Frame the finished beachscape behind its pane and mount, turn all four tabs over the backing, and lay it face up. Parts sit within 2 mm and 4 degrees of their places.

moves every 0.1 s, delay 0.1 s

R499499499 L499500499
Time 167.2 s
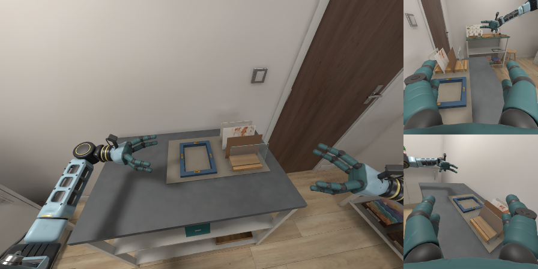C541 R588587315413507549546475585112t519434631i519566631m481566631r481434631e625551219 L449599341599507508508506401112t519566631i519434631m481434631r481566631e399607261 E509541

B501498499
B504492497
B509483494
L503499500 B514473492
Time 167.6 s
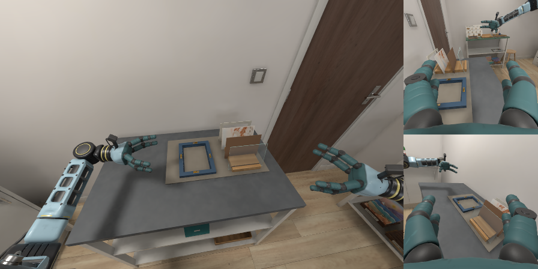C541 R589587315413507549546474585112t519434631i519566631m481566631r481434631e625551220 L450599341599506508508506401112t519566631i519434631m481434631r481566631e400607261 E509541

B519465489
R505502500 B522458486
B525452484
B527447482
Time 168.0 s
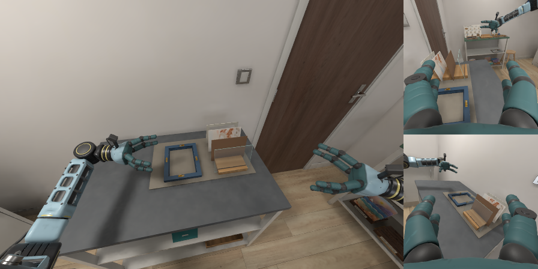C541 R589587315413507549546475585112t519434631i519566631m481566631r481434631e623551219 L450599341599507508508506401112t519566631i519434631m481434631r481566631e397607259 E509541

B530442481
B531439479
B532437479
B533437479
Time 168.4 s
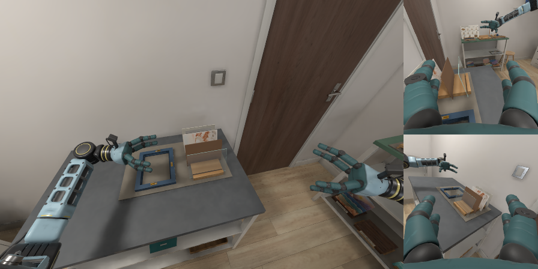C541 R588587315413507549546475585112t519434631i519566631m481566631r481434631e622551219 L449599341599507508508506401112t519566631i519434631m481434631r481566631e396607259 E509541

B533437480
B531439480
B529443481
B527447482
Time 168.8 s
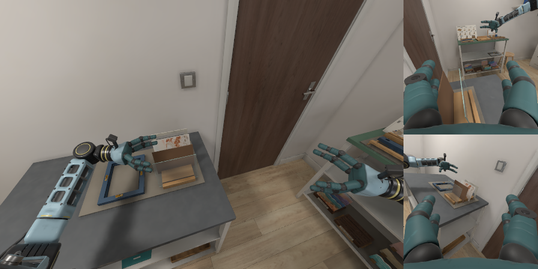C541 R588587315413507549546475585112t519434631i519566631m481566631r481434631e621551218 L449599341599507508508506400112t519566631i519434631m481434631r481566631e395607258 E509541

B525453484
B521459486
B518467489
B513475492
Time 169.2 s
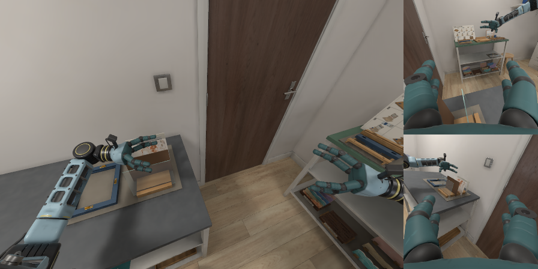C541 R588587315413507549546475585112t519434631i519566631m481566631r481434631e622550219 L449599340599507508508506401112t519566631i519434631m481434631r481566631e396607259 E509541

B509484495
B504492497
hold
hold
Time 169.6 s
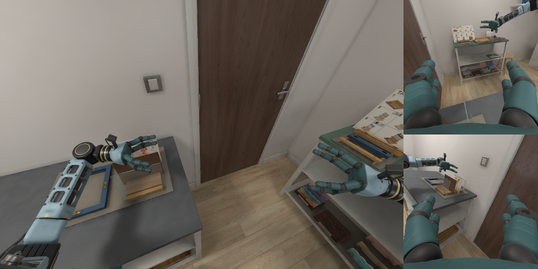C541 R588587315413507549546475585112t519434631i519566631m481566631r481434631e624550219 L449599340599507508508506401112t519566631i519434631m481434631r481566631e398607260 E509541

hold
hold
hold
E505502
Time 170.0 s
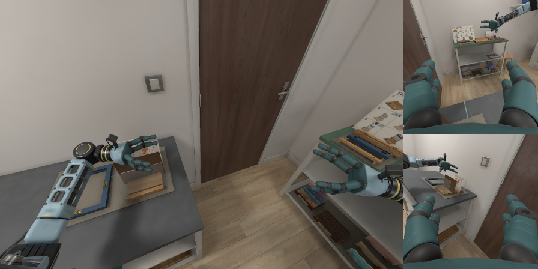C541 R588587315413507549546475585112t519434631i519566631m481566631r481434631e625551219 L449599341599507508508506401112t519566631i519434631m481434631r481566631e399607261 E509541

E525508
E550515
E567521
E563519
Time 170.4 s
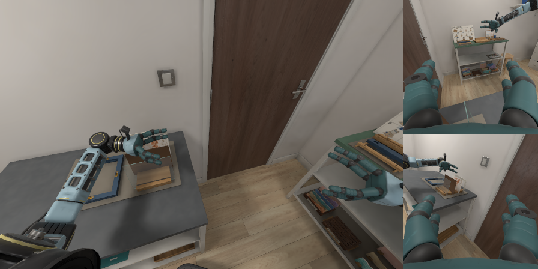C543 R600586300422507562558475577112t519434631i519566631m481566631r481434631e622550200 L467598347599507493492506401112t519566631i519434631m481434631r481566631e405606276 E518543

hold
hold
hold
hold
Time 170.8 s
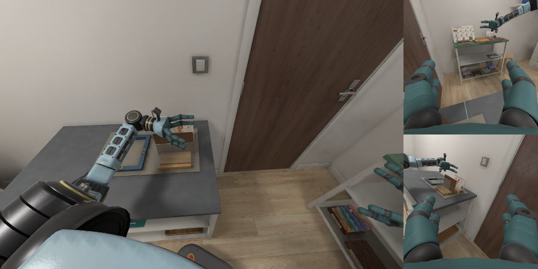C546 R609585286431507572569475568112t519434631i519566631m481566631r481434631e616549184 L484597351597507479478506403112t519566631i519434631m481434631r481566631e412605289 E526546

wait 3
L494500501501496507500t500490500i500510500m500510500r500490500
L488500503502493514500t500488500i500512500m500512500r500488500
L483502504503490520500t500489500i500511500m500511500r500489500
L482504504503489522500t500489500i500511500m500511500r500489500
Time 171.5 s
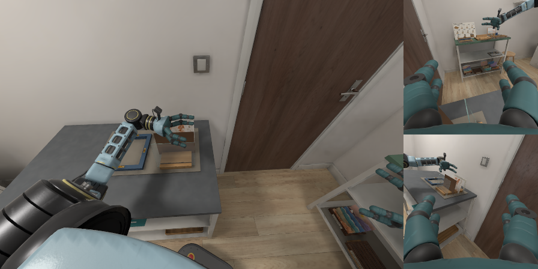C546 R609585285431507572569475568112t519434631i519566631m481566631r481434631e616549183 L483597352598513482481506402101t519558631i519441632m481441632r481559632e410604289 E526546

L483506504503489522500t500489500i500511500m500511500r500489500
L484508504503489522500t500489500i500511500m500511500r500489500
L485510504503489522500t500489500i500511500m500511500r500489500
L486512503503488522500t500489500i500511500m500511500r500489500
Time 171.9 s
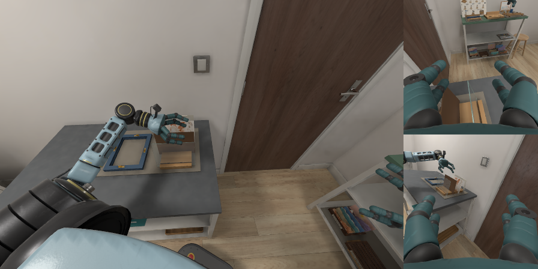C546 R609585286431507572569475568112t519434631i519566631m481566631r481434631e616549183 L477600354592540496493506400072t519543631i519455631m481455631r481545631e401597286 E526546

L487513503503488523500t500489500i500511500m500511500r500489500
L488512503503488523500t500488500i500511500m500511500r500489500
L488512503503489523500t500495500i500511500m500511500r500489500
L489512503503489522500t500495500i500505500m500505500r500495500
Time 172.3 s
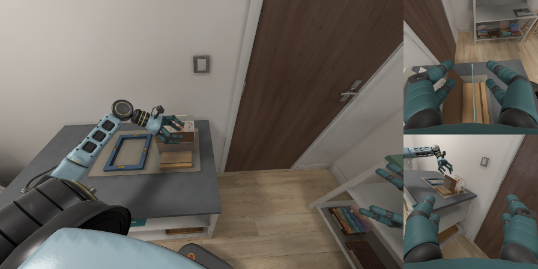C546 R609585286431507572569475568112t519434631i519566631m481566631r481434631e616549183 L473604355581559507503508400049t519531631i519466632m481466632r481534632e396593285 E526546

L489512502503489522500t500499499
L490510502503489521500t500494499i500506499m500506499r500494499
L493507501502492515500t500499499i500502499m500502499r500498499
Lt500496500i500506499m500506499r500494499
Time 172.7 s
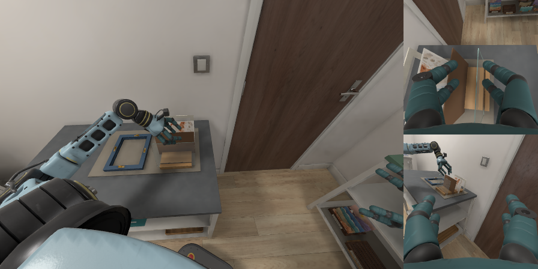C546 R609585286431507572569475568112t519434631i519566631m481566631r481434631e616549183 L469609357562576518513513402038t519526631i519472631m481472631r481528631e392586286 E526546

L498501500501498503500t500501500i500501500m500501500r500499500
Li500499500m500499500r500501500
Li500498500m500498500r500502500
L499499499i500499500m500499500r500501500
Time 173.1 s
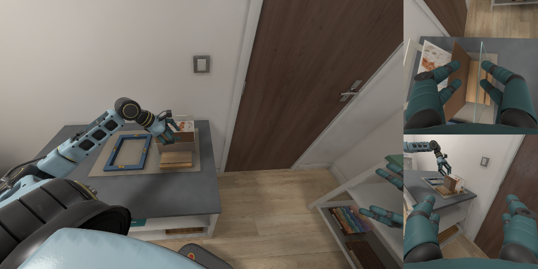C546 R609585286431507572569475568112t519434631i519566631m481566631r481434631e616549183 L468610357556580522516516403034t519525631i519475631m481475631r481525631e391584287 E526546

L501504497t500496500i500504500m500504500r500496500
L504514494500500501500
L507522492i500504500m500504500r500496500
L508526491t500496500i500504500m500504500r500496500
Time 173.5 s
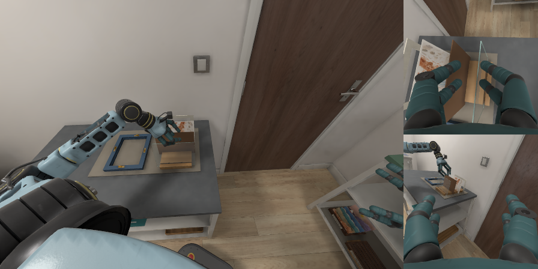C546 R609585286431507572569475568112t519434631i519566631m481566631r481434631e616549183 L469612356555580522516516403029t519522631i519477631m481477631r481523631e391585286 E526546

L508527492t500496500i500504500m500504500r500496500
L508527493t500496500i500504500m500504500r500496500
L507522493t500496500i500504500m500504500r500496500
L504513492t500496500i500504500m500504500r500496500
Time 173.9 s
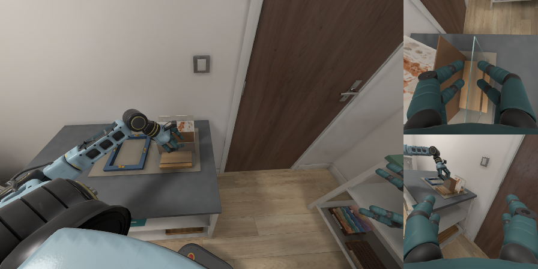C546 R609585286431507572569475568112t519434631i519566631m481566631r481434631e616549183 L472621354555581522516516403020t519518631i519481631m481481631r481519631e392587285 E526546

L501505491t500496500i500504500m500504500r500496500
L500501490t500496500i500504500m500504500r500496500
L500499490t500496500i500504500m500504500r500496500
L500499490t500496500i500504500m500504500r500496500
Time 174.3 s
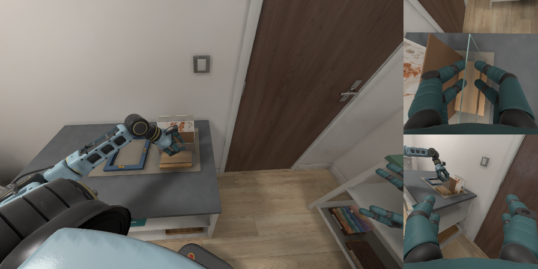C546 R609585286431507572569475568112t519434631i519566631m481566631r481434631e616549183 L473623352555581522516516403011t519513631i519486631m481486631r481514631e392588283 E526546

L500499490t500496500i500504500m500504500r500496500
L500499490t500496500i500504500m500504500r500496500
L500498491t500496500i500504500m500504500r500496500
Lt500496500i500499500m500499500r500501500
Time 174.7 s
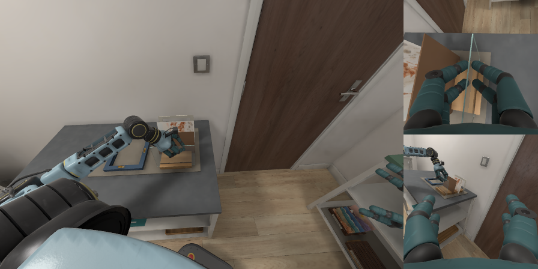C546 R609585286431507572569475568112t519434631i519566631m481566631r481434631e616549183 L473623349555581522516516403002t519508631i519490631m481490631r481510631e391589281 E526546

Lt500498499i500505498m500504498r500496498
Lt500491495i500517492m500516492r500484492
L499500499t500484491i500527484m500527484r500474485
Lt500482489i500528482m500528482r500474483
